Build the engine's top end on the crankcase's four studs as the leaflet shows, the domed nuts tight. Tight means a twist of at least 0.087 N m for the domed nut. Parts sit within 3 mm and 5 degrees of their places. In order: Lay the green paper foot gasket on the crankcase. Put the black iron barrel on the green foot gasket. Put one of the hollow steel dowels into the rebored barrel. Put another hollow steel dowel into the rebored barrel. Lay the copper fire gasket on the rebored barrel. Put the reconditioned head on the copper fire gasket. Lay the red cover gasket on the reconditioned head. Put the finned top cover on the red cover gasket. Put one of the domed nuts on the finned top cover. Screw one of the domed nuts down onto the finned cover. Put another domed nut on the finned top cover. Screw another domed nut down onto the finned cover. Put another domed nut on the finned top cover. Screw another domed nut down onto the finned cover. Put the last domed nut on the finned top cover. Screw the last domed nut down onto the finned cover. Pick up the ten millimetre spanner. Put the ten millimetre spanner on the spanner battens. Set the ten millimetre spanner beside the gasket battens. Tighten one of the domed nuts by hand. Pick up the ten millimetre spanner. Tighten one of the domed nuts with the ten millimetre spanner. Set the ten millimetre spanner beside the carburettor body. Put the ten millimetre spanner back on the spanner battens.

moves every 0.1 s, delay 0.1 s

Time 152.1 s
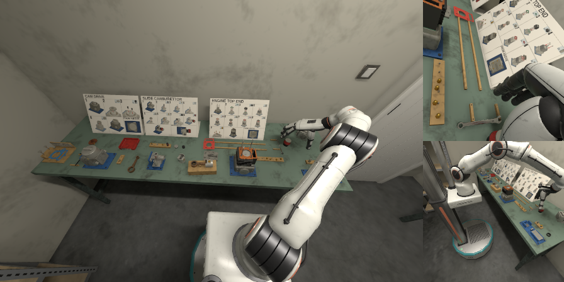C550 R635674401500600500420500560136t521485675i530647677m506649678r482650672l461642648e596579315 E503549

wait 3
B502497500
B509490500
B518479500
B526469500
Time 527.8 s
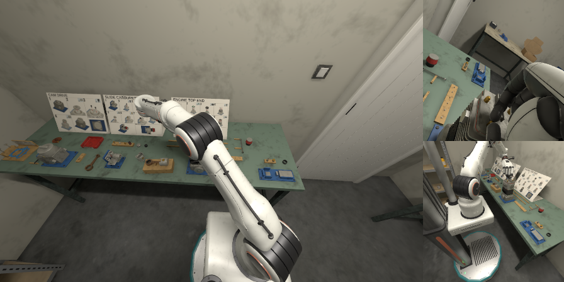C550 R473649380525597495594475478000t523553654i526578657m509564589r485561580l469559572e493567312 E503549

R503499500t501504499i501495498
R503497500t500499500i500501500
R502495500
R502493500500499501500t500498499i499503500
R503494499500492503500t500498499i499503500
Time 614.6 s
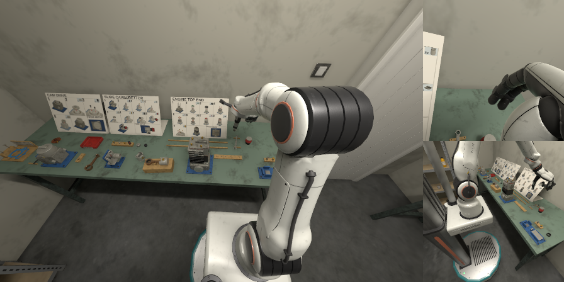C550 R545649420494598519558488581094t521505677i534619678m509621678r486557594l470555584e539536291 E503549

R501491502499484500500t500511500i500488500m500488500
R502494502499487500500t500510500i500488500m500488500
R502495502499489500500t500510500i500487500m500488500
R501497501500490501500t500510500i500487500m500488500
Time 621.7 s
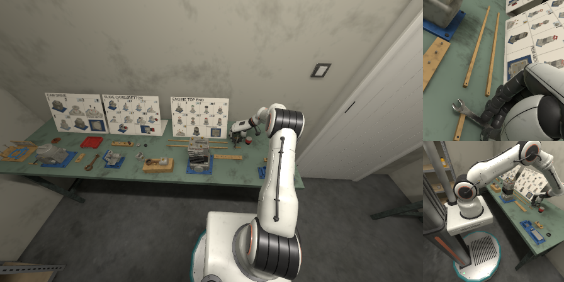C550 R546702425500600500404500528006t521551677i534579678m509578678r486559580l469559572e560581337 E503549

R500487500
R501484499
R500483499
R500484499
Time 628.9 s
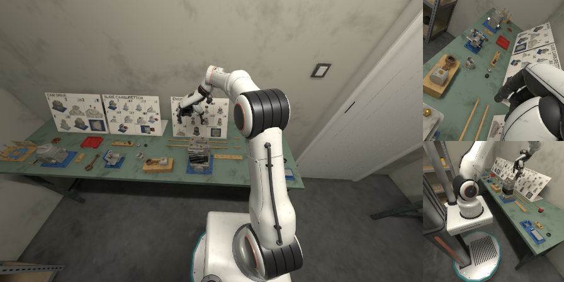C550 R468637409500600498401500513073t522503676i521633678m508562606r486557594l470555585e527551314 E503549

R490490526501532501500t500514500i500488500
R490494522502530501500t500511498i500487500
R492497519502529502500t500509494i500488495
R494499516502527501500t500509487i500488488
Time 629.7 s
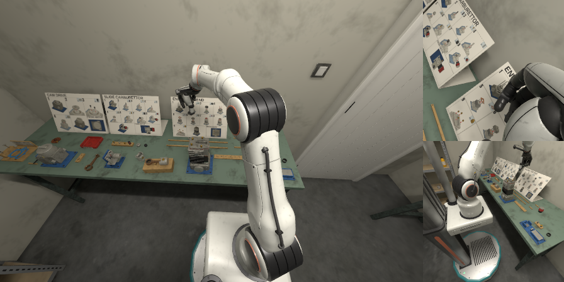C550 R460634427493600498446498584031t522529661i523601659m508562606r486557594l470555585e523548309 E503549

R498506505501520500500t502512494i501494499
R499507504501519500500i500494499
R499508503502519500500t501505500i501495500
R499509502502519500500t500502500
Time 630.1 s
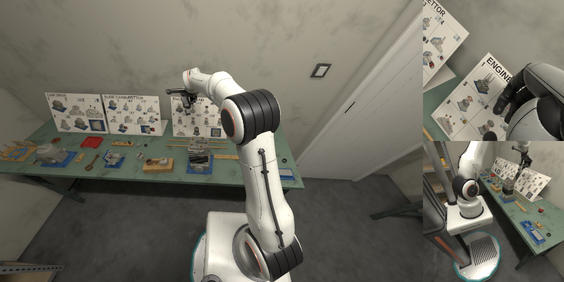C550 R458636430491600500473498596016t524540655i524593656m508561606r486557594l470555585e519549308 E503549

R499511500501520499500t500501500
R500514498500522499500t500502500
R501516497501524500500t500503500
R502519496502527500500t500501499i500497499m500500499
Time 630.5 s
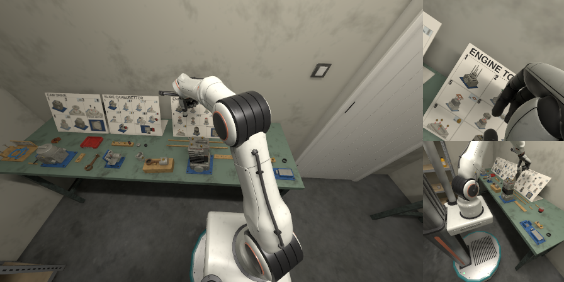C550 R458641431491600503504497600012t524542655i525589657m508561606r486557594l470555585e515550308 E503549

R503527492502532499500t500500499i499499500m500501500
R504535489502537499500t500501500i499500500
R505543486502540499500m500500501
R506549483502540499500
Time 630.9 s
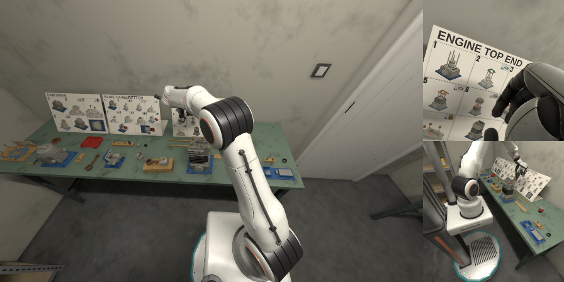C550 R459652429492599509549496587010t524544654i525588657m509562605r486557594l470555585e507556311 E503549

R506553483502536499500
R506553485501529499500
R505550487500520499500
R503543491500511499500
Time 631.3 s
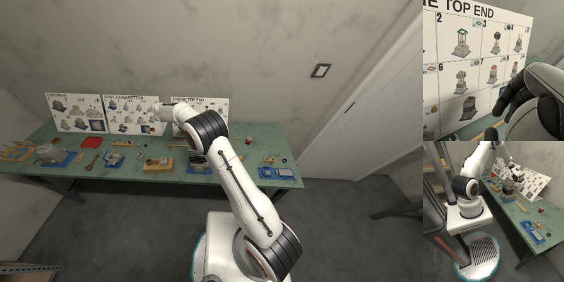C550 R461674423497599515586495551009t524545655i525589657m509561606r486557594l470555585e496571318 E503549

R502536492
R501533493
R501529494500500500500
R501524495
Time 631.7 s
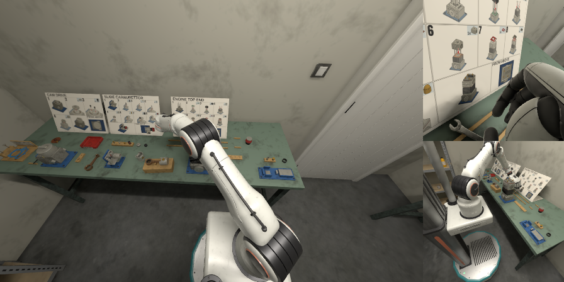C550 R462692420500599515591494542009t524545655i525589657m509561606r486557594l470555585e491581322 E503549

R501514497
R501505498
hold
hold
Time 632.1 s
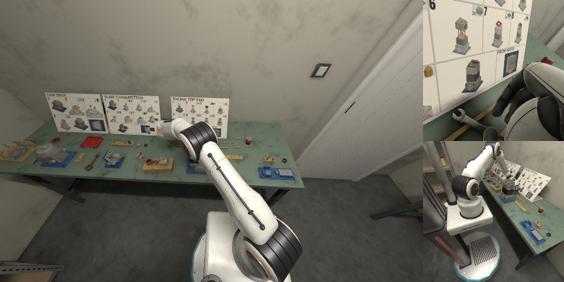C550 R462699419500599515591494542009t524545655i525589657m509561606r486557594l470555585e490585323 E503549

R501504499500501500500
R501511499
R501513499500501500500
R501510499
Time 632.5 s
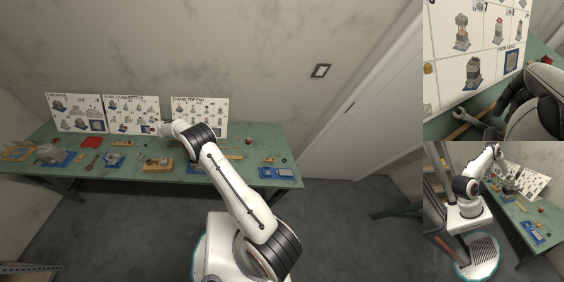C550 R462702419500599515591494541009t524545655i525589657m509561606r486557594l470555585e490587323 E503549

R501507499
R500504499
hold
R501500499
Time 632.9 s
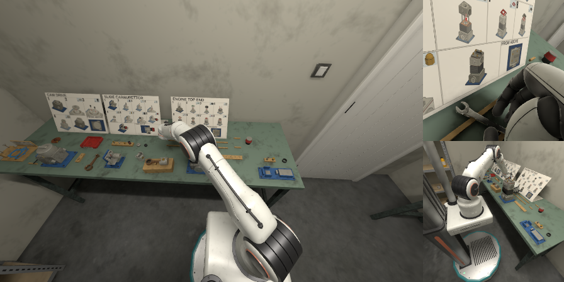C550 R462705419500599515591494540009t524545655i525589657m509561606r486557594l470555585e489589324 E503549

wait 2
Rt500503500i500496500
Rt500505500i501494500
hold
Rt500503500i501494499
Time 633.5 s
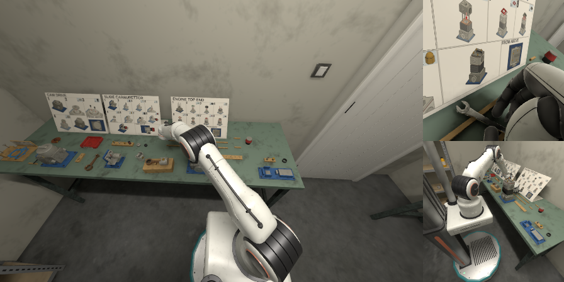C550 R462706419500599515591494540005t524547655i525586657m509561606r486557594l470555585e489589324 E503549

Rt500502500i501494499
Rt500502500i500494500
Rt500503500i500495500
Rt500504500i500495500
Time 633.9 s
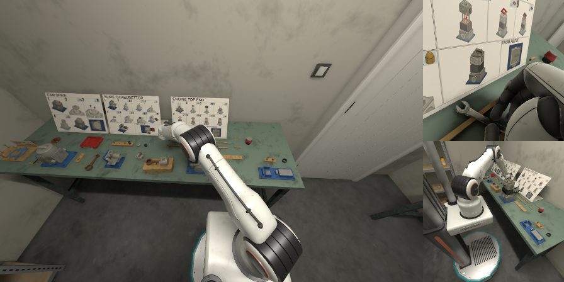C550 R462706419500599515591494540000t524551655i526579657m509561606r486557594l470555585e489589324 E503549

Rt500500499i500499499
R501499499500501500500t501501499i501497498m500501498r500500499l500501499
Rt501503498i501496497m500499495r500500496l501500496
Rm500500495
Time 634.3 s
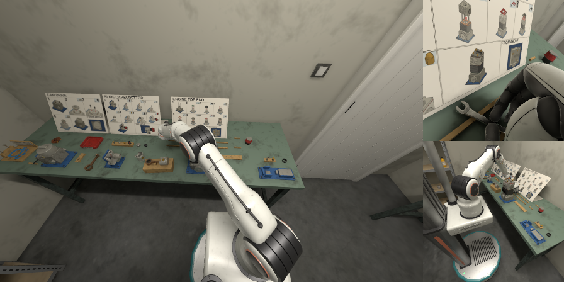C550 R462706419500599515592494540000t524552654i526578657m509561605r486557593l470555584e489589324 E503549

Rm500500495r500500496l501501496
Rt500503499m500500495r500500496l500501496
Rr499500496
Rm500500496r499501496l500501497
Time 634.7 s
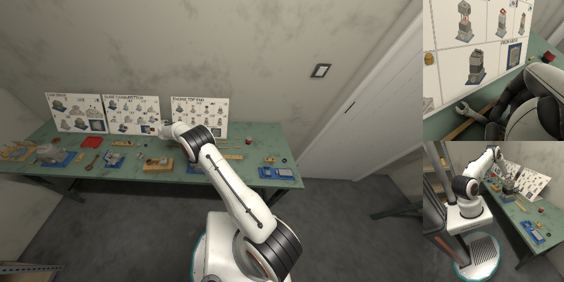C550 R462706419500599515592494539000t525552654i526577656m509562598r486557588l470556579e489590324 E503549

R501497499m500500496r500501496l500501497
R500495499
R500492499m500501497r500501497l500501498
R501491499
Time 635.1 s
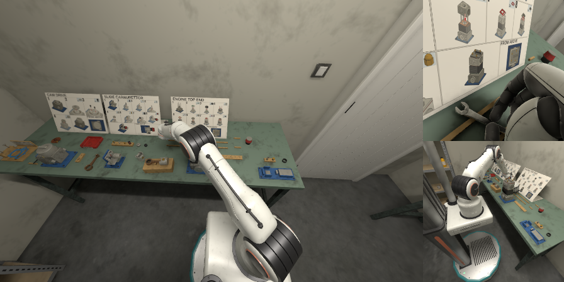C550 R462705419500599515592494539000t525552654i526577656m509561593r486558584l470558575e489589324 E503549

R501490500m500502499r499502499l500501499
R501490500
R501488499
R501489499
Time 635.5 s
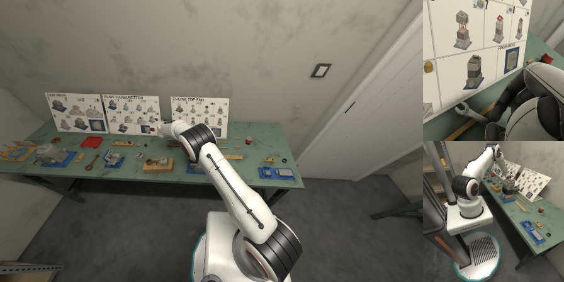C550 R462701419500599515592494540000t525552654i526577656m509563592r486559582l469559574e490587323 E503549

R501493499
hold
hold
R501487499
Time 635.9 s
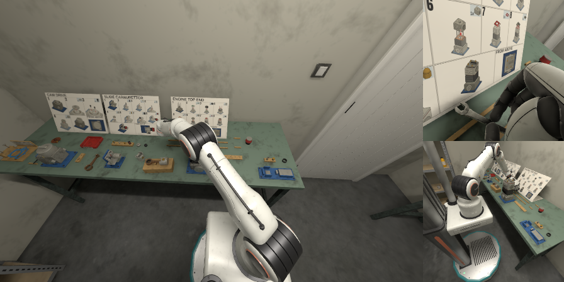C550 R462699419500599515592494539000t525552654i526577656m509563592r486559582l469559574e490585323 E503549

R501474499
R501459499
R501453498500499500500
R502446498
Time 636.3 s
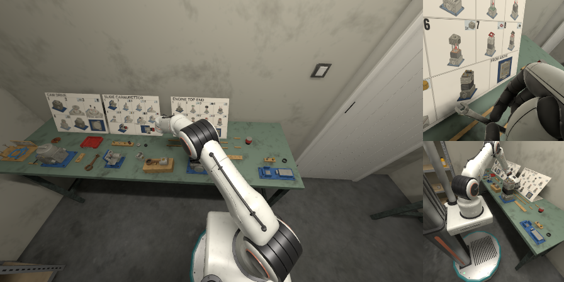C550 R462689419500599515592494539000t525552654i526577656m509563592r486559582l469559574e492580321 E503549

R503444496499499500500
R504443496499499500500
R504444494499498500500
R505445492500498499500
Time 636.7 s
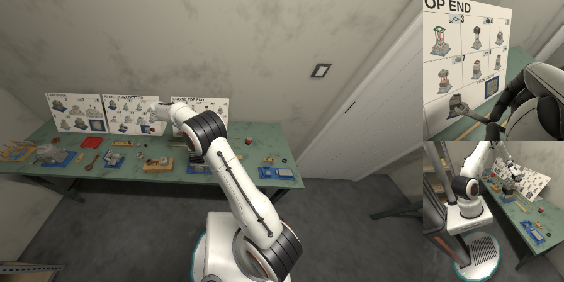C550 R463665418499599515591494542000t525552654i526577656m509563592r486559582l469559574e496567315 E503549

R507444490500498499500
R509446486499498500500
R511448482499497500500
R514452475500497500500
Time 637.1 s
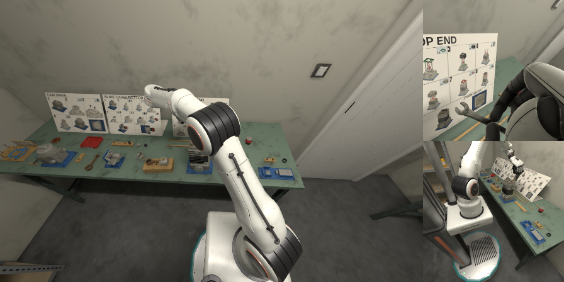C550 R465642414499599515589494545000t525552654i526577656m509563592r486559582l469559574e502556307 E503549

R517458468500497499500
R521467461499497499500
R523476455499496499500
R525486451499497499500
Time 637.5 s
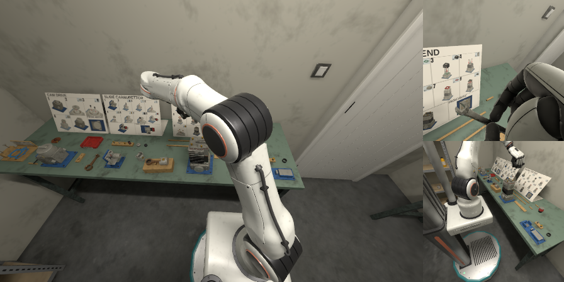C550 R472624401498599515587494549000t525552654i526577656m509563592r486559582l469559574e513542293 E503549

R525494449499498500500
R525502449498498500500
R525507449498498499500
R523513451498498499500
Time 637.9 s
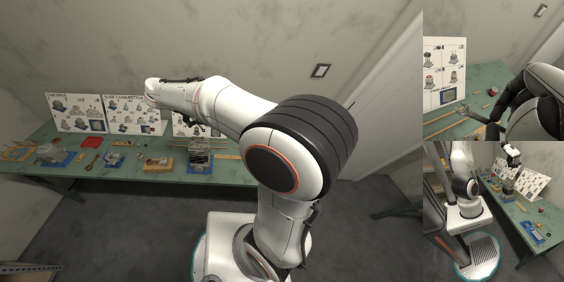C550 R483621380497599515584495553000t525552654i526577656m509563592r486559582l469559574e527533275 E503549

R522519452499498499500
R521528455499498499500
R519534460
R514536471498499500500
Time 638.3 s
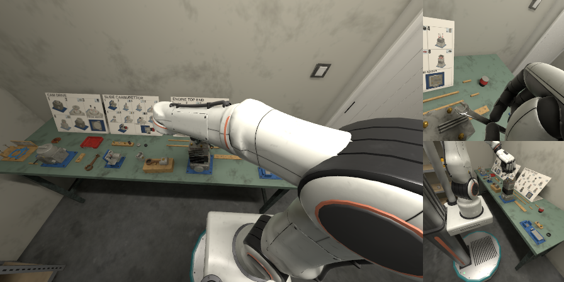C550 R492630360497599515582494557000t525552654i526577656m509563592r486559582l469559574e538530262 E503549

R510535482
R505529492
R502521499
R500510501
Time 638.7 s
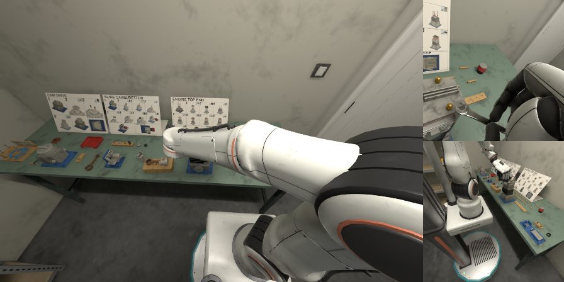C550 R496645352497599514582495558000t525552654i526577656m509563592r486559582l469559574e540530261 E503549

hold
R501498500
hold
hold
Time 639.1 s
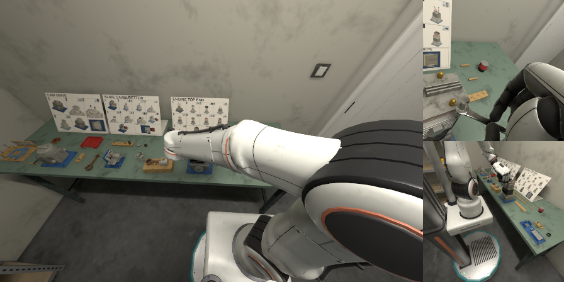C550 R496647352497599513582495557000t525552654i526577656m509563592r486559582l469559574e538530262 E503549

hold
R500501501499501500500
R499503502498501501500
R499504502499501501500
R500504501t500504498i500497499r500501499
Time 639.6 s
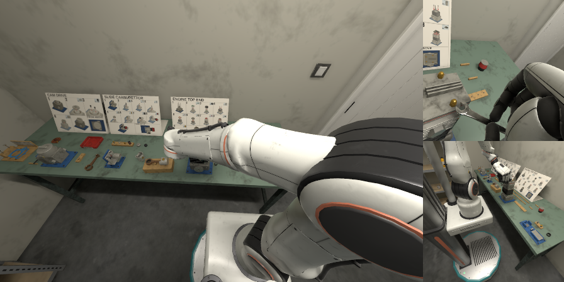C550 R495648353497599512582496557000t525552654i526577656m509563592r486559582l469559574e537530263 E503549

hold
hold
R501499500
hold
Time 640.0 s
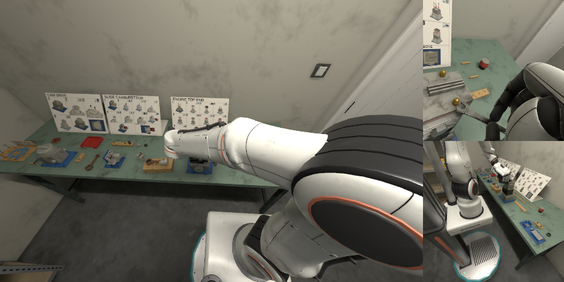C550 R495649353497599512583496556000t525553654i526577657m509563592r486560581l469559574e536530264 E503549

hold
hold
R501499499501500497500
R500499499503499495500
